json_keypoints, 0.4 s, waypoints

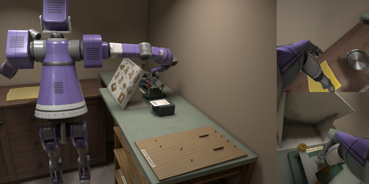R 257 -641 122, 6 7 -100, 64 76 9, 0, tips 15 42 124, 24 50 125, 6 50 124, -10 41 60. L 494 176 246, 0 0 -100, -100 0 0, 96, tips 15 12 123, 21 -106 124, 4 -106 125, -13 -107 122. Base. Camera -1296 -152 725, 89 -21 -39, -22 -98 4
{"right": {"points": [249.6, -649.2, 241.4, 250.7, -648.9, 121.0, 263.5, -633.6, 122.9], "thumb": [15.1, 41.6, 123.9], "index": [23.7, 50.0, 124.9], "middle": [6.3, 49.7, 124.3], "ring": [-9.8, 41.5, 60.0]}, "left": {"points": [494.5, 176.5, 366.4, 436.1, 176.4, 246.5, 552.1, 176.5, 246.2], "thumb": [15.0, 12.0, 123.1], "index": [21.1, -105.7, 124.2], "middle": [4.0, -106.2, 125.3], "ring": [-12.5, -106.9, 121.5]}, "base": [0.0, 0.0, 0.000]}

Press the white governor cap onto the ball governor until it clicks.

{"right": {"points": [249.0, -648.5, 235.5, 248.7, -648.4, 115.1, 261.5, -633.1, 116.8], "thumb": [16.2, 55.1, 119.0], "index": [22.1, 43.1, 122.1], "middle": [5.1, 44.1, 121.5], "ring": [-9.8, 42.6, 57.4]}, "left": {"points": [495.8, 174.9, 366.2, 437.7, 175.0, 246.2, 553.7, 174.9, 246.2]}, "base": [0.0, 0.1, 0.001]}
